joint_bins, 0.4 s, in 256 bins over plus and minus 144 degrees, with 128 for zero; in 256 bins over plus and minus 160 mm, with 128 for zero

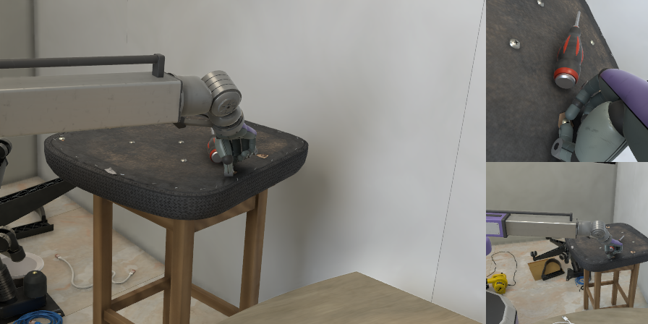R joints -51 88 313 25 -57 -59, 557 729 196, 17 3 -98, -15 99 1, 0, tips 18 36 104, 19 57 103, 6 36 85, -8 31 77, -18 32 69. Torso joints 431. Camera 964 -713 783, -24 90 -35, 96 28 7

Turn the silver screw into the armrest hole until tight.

126 128 117 116 133 156 0 128 130 127 129 126 127 128 126 125 128 127 126 129 126 124 128
